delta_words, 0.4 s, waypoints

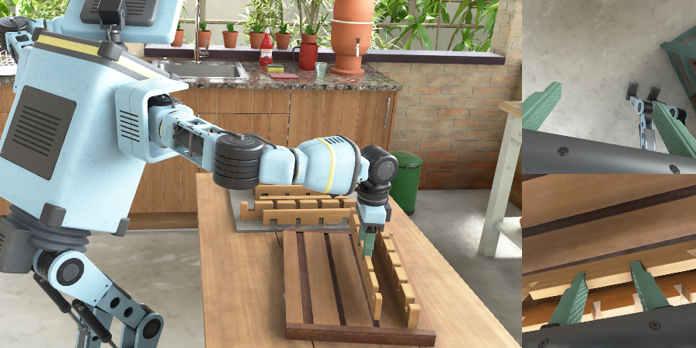R 268 605 1091, 0 100 3, 2 -3 100, 52. L -539 465 1980, 0 100 0, 77 0 -63, 110. Base. Camera 706, 2 37 93, 100 -5 0

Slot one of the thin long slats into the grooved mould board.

R right 2 down 16 away 1 tipleft 2 close 9 L right 0 B500500500
